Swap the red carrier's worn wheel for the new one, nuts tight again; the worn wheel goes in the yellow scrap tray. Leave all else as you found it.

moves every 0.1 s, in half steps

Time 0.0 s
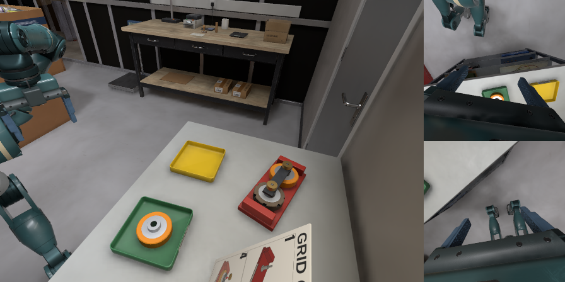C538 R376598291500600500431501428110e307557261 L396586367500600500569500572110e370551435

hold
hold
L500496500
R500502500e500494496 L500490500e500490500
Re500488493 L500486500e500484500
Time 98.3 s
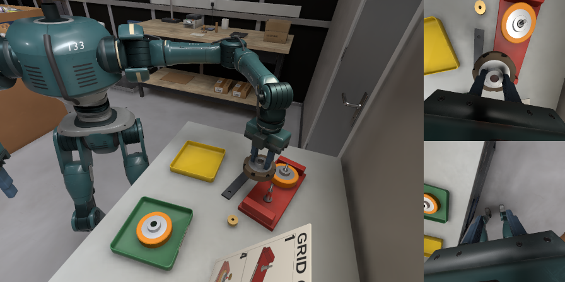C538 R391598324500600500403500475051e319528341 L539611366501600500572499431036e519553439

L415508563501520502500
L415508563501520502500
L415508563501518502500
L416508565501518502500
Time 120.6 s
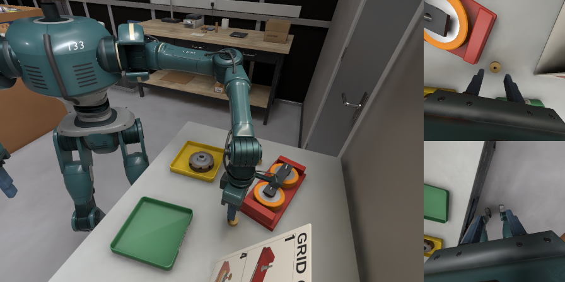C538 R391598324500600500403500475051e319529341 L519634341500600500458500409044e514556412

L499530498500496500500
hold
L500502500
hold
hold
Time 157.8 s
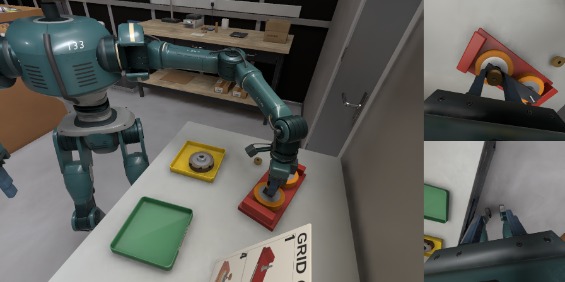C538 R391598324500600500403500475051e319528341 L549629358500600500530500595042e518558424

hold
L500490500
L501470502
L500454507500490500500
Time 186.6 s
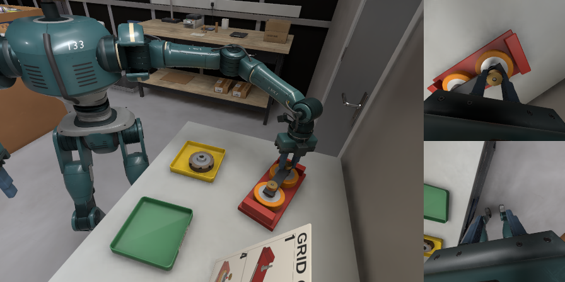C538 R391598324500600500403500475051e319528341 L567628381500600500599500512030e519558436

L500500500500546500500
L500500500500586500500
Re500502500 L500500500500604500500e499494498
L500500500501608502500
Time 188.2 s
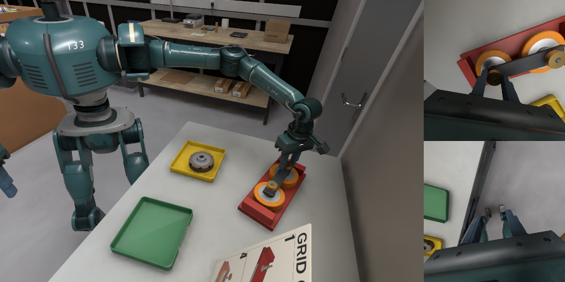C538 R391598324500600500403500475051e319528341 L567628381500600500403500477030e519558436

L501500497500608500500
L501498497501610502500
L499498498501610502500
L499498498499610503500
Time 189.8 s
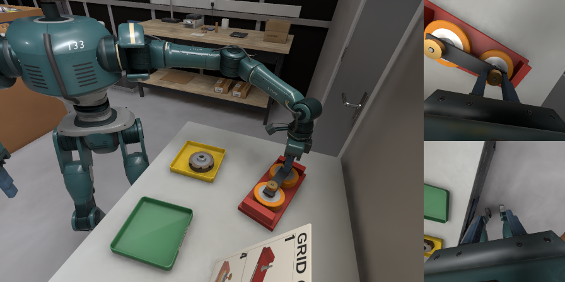C538 R391598324500600500403500475051e319528341 L568628381500600499539500592030e519559437

L499498498501498502508
hold
L499500503502500499500
L499502503502492499500
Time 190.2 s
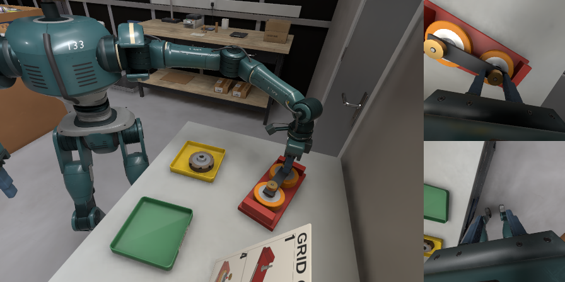C538 R391598324500600500403500475051e319528341 L567628381500600500538500592038e519559436

L501500502500456500500
L500500500500416500500
L500500500500396500500
L500500500502392499500e502492499
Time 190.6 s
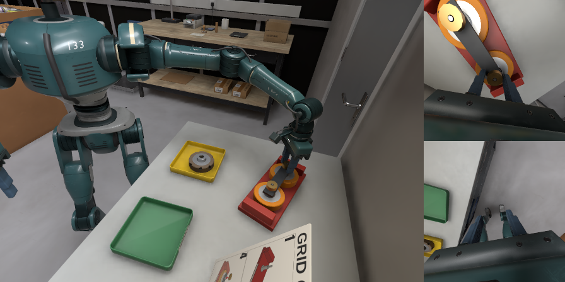C538 R391598324500600500403500475051e319528341 L567628381500600500488500599038e519559436

L501500502501390497500
L500500500499390498500
L500502500499392498500
L500500500500392500500
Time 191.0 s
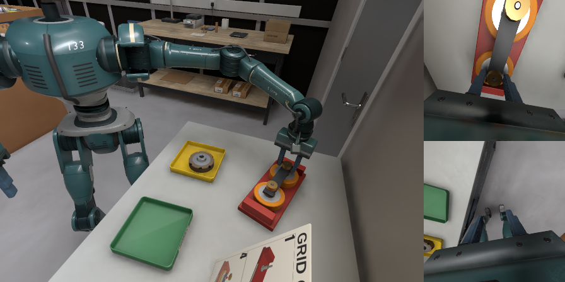C538 R391598324500600500403500475051e319528341 L567628381500600500415500552038e519558436

L500500500500390500500
L500500500499390498500
L500500500501392497500
L500500500500392500500
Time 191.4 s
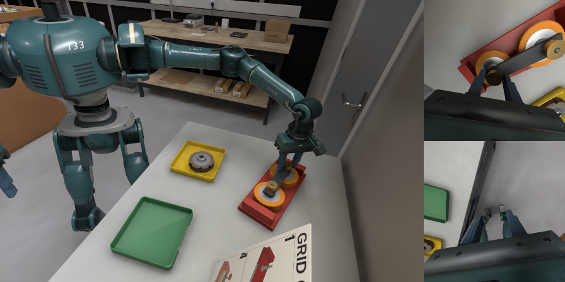C538 R391598324500600500403500475051e319528341 L567628381500600500403500474038e519559437

L500500500500392500500e501494497
L500500500499392498500
L500500500501390497500
L500500500500390500500
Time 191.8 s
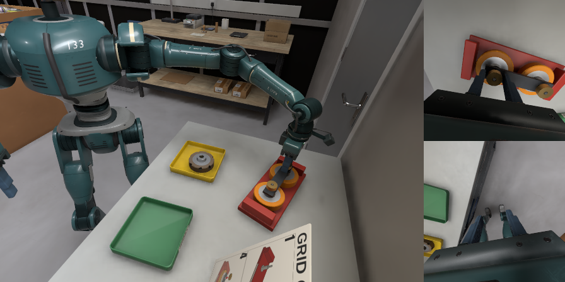C538 R391598324500600500403500475051e319528341 L567628381500600500452500412038e519558436

L500498500500392500500
L500500500500392500500
L500500500501390497500
L500500500501392497500
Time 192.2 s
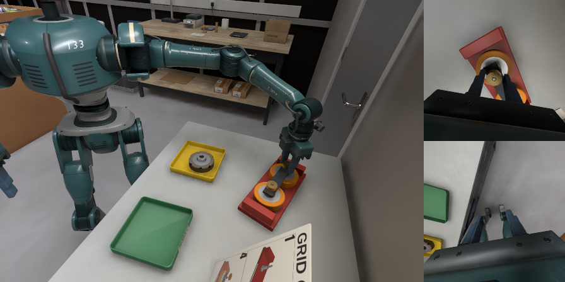C538 R391598324500600500403500475051e319528341 L567628381500600500530500405038e519558436

L500500500500392500500e502494499
L500500500500392500500
L500500500499390498500
L500500500499390498500
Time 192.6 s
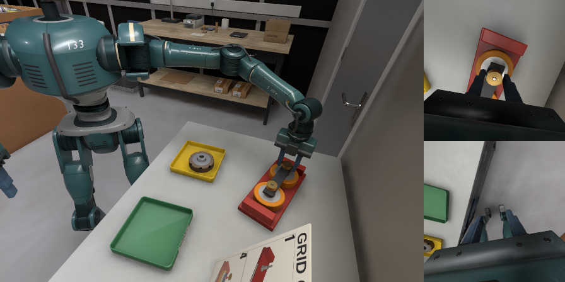C538 R391598324500600500403500475051e319528341 L567628381500600500590500456038e519558436

L500500500500392500500
L500500500500400500500
L500500500500436500500
L500500500500476500500
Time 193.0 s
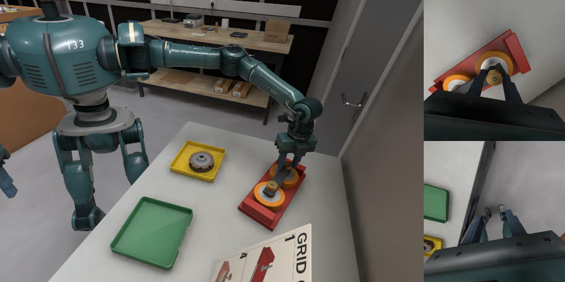C538 R391598324500600500403500475051e319528341 L567628381500600500599500512038e519558436

hold
L500500500
L500500500500500500462
hold
hold
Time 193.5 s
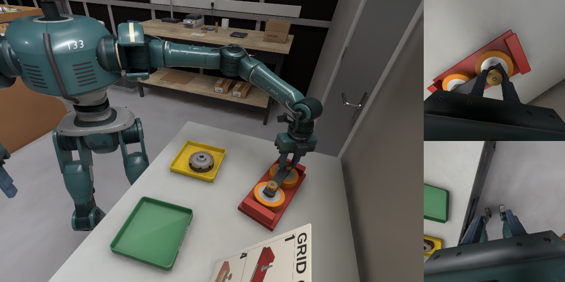C538 R391598324500600500403500475051e319528341 L567628381500600500599500513031e519558436

hold
L500500500500508500500
L500500500500546500500
L500500500500586500500
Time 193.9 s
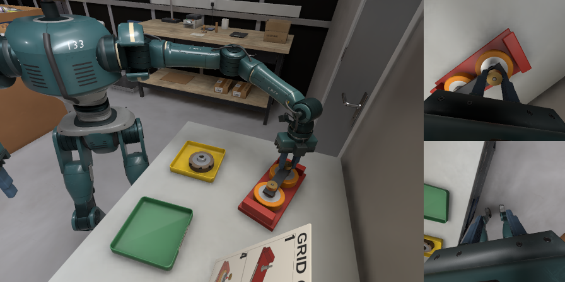C538 R391598324500600500403500475051e319528341 L567628381500600500600500499030e519558436

Re501500502 L500500500501606502500e501494497
L500500500501610502500
L500500500501610502500
L500500500501610502500
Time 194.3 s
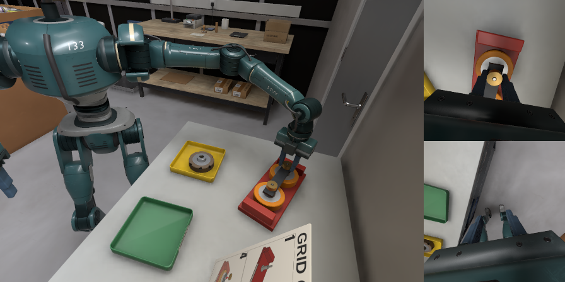C538 R391598324500600500403500475051e319528341 L567628381500600500569500428030e519558437

L500500500501610502500
L502500499501610502500
L502500499501610502500
L502500499501610502500
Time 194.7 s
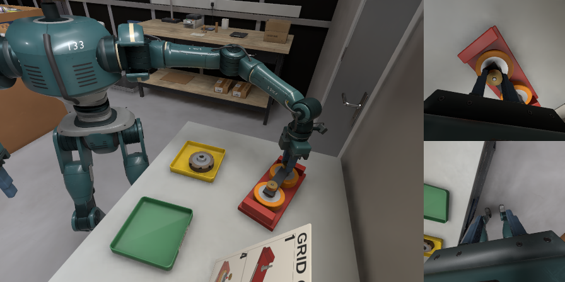C538 R391598324500600500403500475051e319528341 L567628381500600499495499400030e519558437

L502500499503610501500
L502500499503610501500
L502500499501610502500e501496494
L502500499501610502500
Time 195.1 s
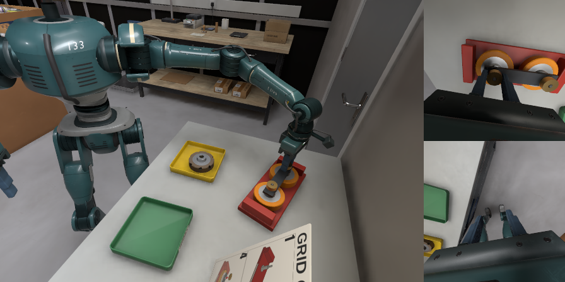C538 R391598324500600500403500475051e319528341 L567628381500600500424500435030e519558437

L502500499500610500500
L501500497500610500500
L501500497501610502500
L501500497501610502500
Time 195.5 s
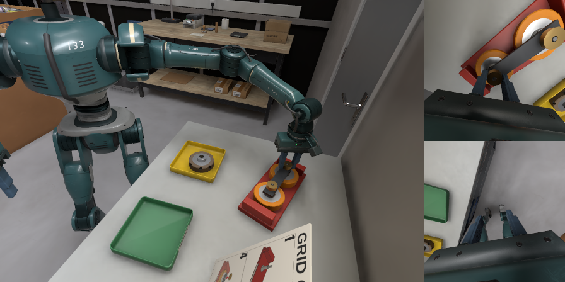C538 R391598324500600500403500475051e319528341 L567628381500600500401500511030e519559436

L501500497499610503500
L501500497499610503500
L501500497499610503500
L499500498501612502500e502496496
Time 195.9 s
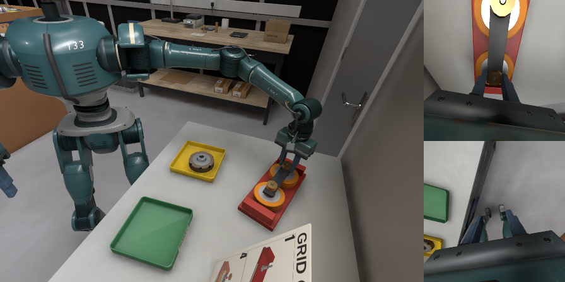C538 R391598324500600500403500475051e319528341 L568628381501600500439500579030e519559437

L499500498501612502500
L499500498501602502500
L500500500501566502500
L500500500501528502500
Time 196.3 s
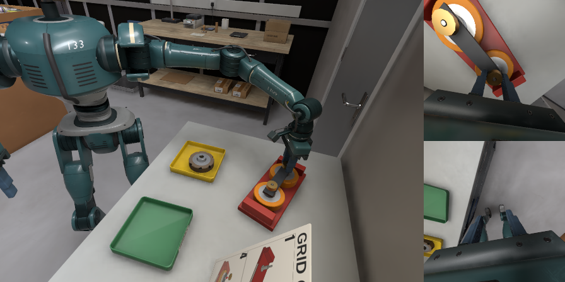C538 R391598324500600500403500475051e319528341 L568628381500600500501500600032e519559437

hold
hold
L499500498500504500529
hold
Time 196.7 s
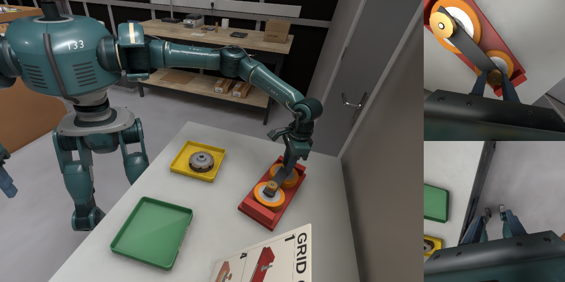C538 R391598324500600500403500475051e319528341 L568628381500600500504500600034e519559436

L500500500
hold
hold
hold
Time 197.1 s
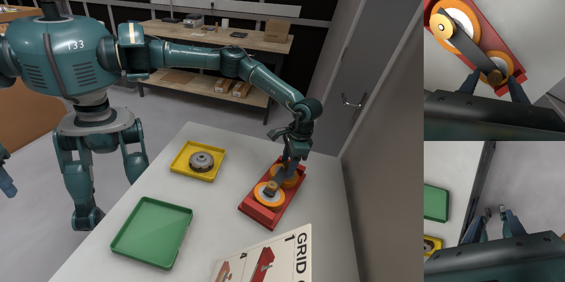C538 R391598324500600500403500475051e319528341 L567628381500600500505500600060e519559436

L500498500
L500480500
L498458501
L495434503
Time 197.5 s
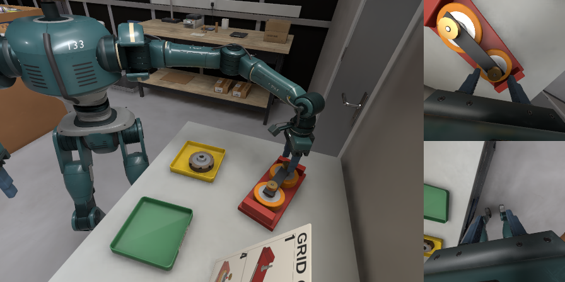C538 R391598324500600500403500475051e319528341 L567622381500600500505500600060e519558437

L485420507
L462426519
L441442530
L426462537
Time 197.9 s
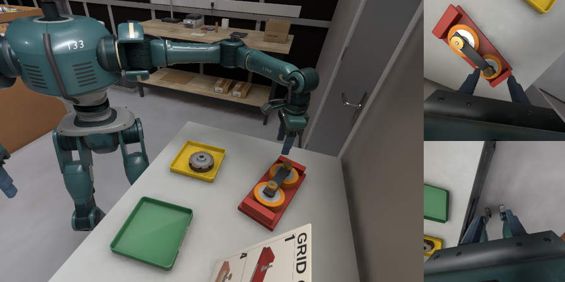C538 R391598324500600500403500475051e319528341 L558608385501600500505500600060e519556448

L421478536
L434488530501498502500
L450490522e492512536
L472496513501500502500e495510518
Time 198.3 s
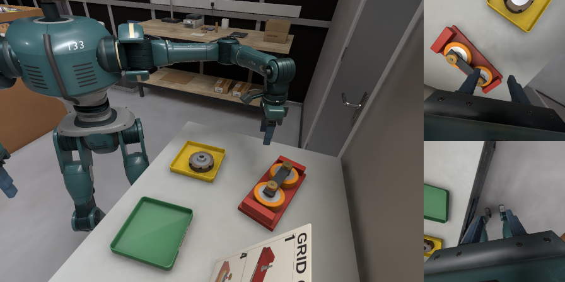C538 R391599324500600500403500475051e319528341 L545605391501600500505500600060e517557460

hold
hold
hold
hold
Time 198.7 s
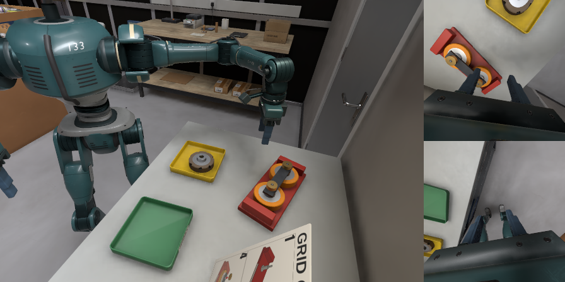C538 R391598324500600500403500475051e319528341 L545605392500600500505500600060e517558460

hold
hold
hold
hold
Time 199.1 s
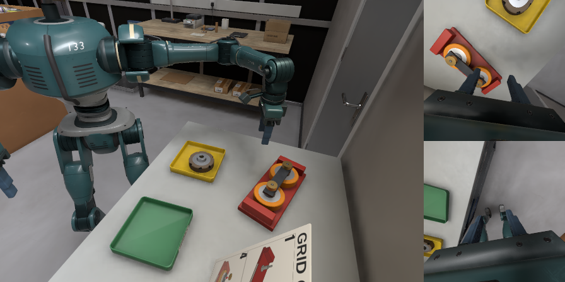C538 R391598324500600500403500475051e319528341 L545605392500600500505500600060e517558460

hold
hold
hold
hold
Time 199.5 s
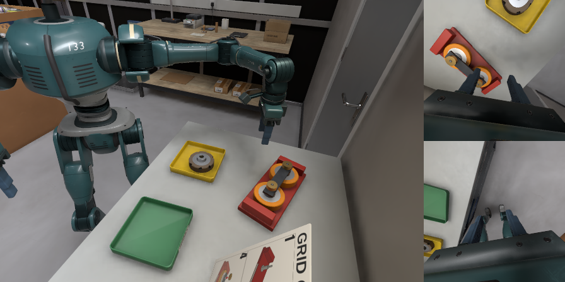C538 R391598324500600500403500475051e319528341 L545605392500600500505500600060e517558460

done
